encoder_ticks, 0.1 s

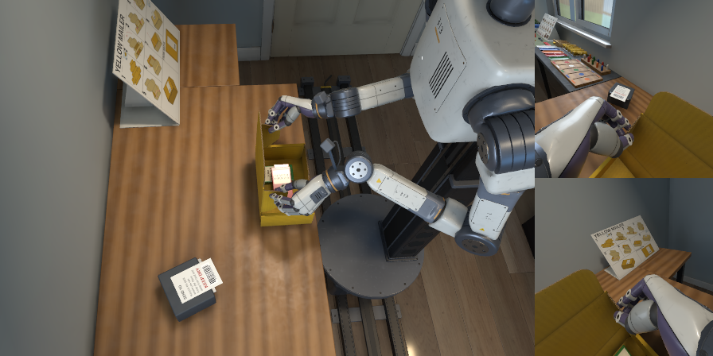R joints -23 0 -23 118 -49 -49 110, 444 -110 190, 67 39 -64, 51 -86 2, 1, tips 18 39 124, 22 57 127, 4 52 125, -12 51 121, -28 48 110. L joints -17 8 -32 118 -48 -59 119, 446 102 190, 66 -39 -64, -51 -86 -1, 1, tips 18 -38 124, 22 -57 127, 4 -51 125, -12 -52 121, -28 -49 109. Torso joints 881. Camera 568 620 1256, -8 -47 -88, -100 8 5
1787,2043,1784,3395,1491,1485,3296,1,18,39,124,22,57,127,4,52,125,-12,51,121,-28,48,110,1852,2144,1688,3388,1497,1376,3400,1,18,-38,124,22,-57,127,4,-51,125,-12,-52,121,-28,-49,109,881

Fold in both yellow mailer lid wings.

1771,2120,1733,3387,1480,1474,3377,0,13,50,120,20,42,122,4,51,124,-12,50,120,-28,48,110,1828,2182,1650,3379,1476,1380,3460,0,13,-48,121,20,-43,122,4,-48,123,-13,-52,121,-28,-49,109,880
